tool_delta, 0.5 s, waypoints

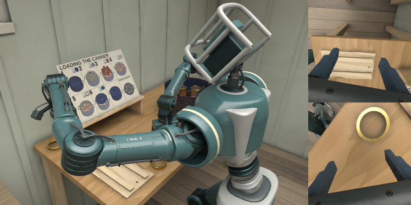R 56 678 931, 0 100 1, -96 1 -28, 90. L -304 505 712, 0 100 0, -65 0 76, 74. Base. Camera 765, 0 45 89, 100 -1 0

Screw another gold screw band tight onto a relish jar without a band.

R546539535500500472500 L500500500 B500500500
